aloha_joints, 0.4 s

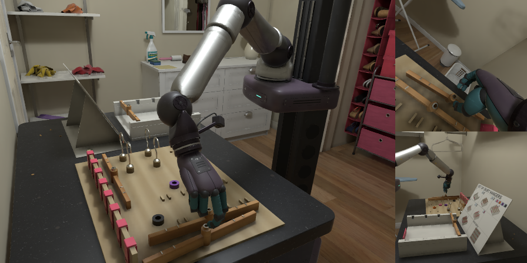R joints -38 69 6 57 40 48 -95, 476 504 826, 0 0 -100, -31 95 0, 33, tips 15 23 124, 23 71 125, 6 71 125, -10 40 66, -21 39 59. Torso joints 692. Base. Camera 649 987 1223, -27 -89 -37, -96 28 3
[-0.660, 1.196, 0.103, 0.989, 0.706, 0.834, -1.653, 0.34, 0.015, 0.023, 0.124, 0.023, 0.071, 0.125, 0.006, 0.071, 0.125, -0.010, 0.040, 0.066, -0.021, 0.039, 0.059, 0.692, 0.000, 0.000, 0.000]

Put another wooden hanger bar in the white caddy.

[-0.659, 1.199, 0.108, 0.990, 0.708, 0.827, -1.658, 0.34, 0.015, 0.023, 0.124, 0.023, 0.071, 0.125, 0.006, 0.071, 0.125, -0.010, 0.040, 0.066, -0.021, 0.039, 0.059, 0.692, 0.000, 0.000, 0.000]
